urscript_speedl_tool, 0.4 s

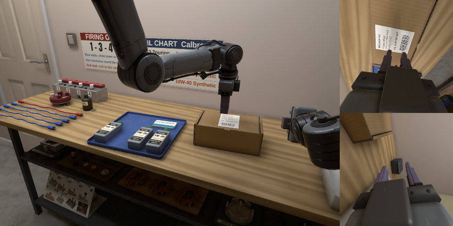R 382 295 615, 32 34 88, 11 -94 33, 50. L 211 318 793, 2 100 6, -32 6 -94, 28. Base. Camera 468, 0 39 92, 100 0 0

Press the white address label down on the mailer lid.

speedl(in_tool([0.000, 0.000, 0.000, 0.00, 0.00, 0.00]), a=5) # right
rq_move(119) # right
speedl(in_tool([-0.199, 0.013, -0.046, 0.17, 0.01, -0.23]), a=5) # left
rq_move(93) # left
set_base([0.000, 0.000, 0.000])
